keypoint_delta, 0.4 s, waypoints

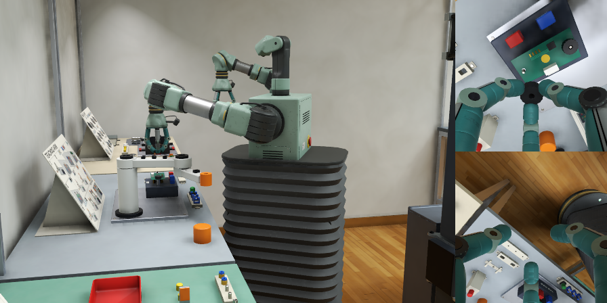R -28 224 2334, 0 100 -1, 43 -1 -90, 49, tips 0 -33 147, 28 16 146, -28 16 147. L -287 347 1943, 1 100 -1, 18 -1 -98, 19, tips 0 18 146, 15 -8 146, -15 -9 146. Base. Camera 522, 0 18 98, 100 1 0

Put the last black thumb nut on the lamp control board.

R500499499502500495498501503t500501500i500500500m501499500 L493571517495500517500499488t500492497i489506494m509506496 B500500499
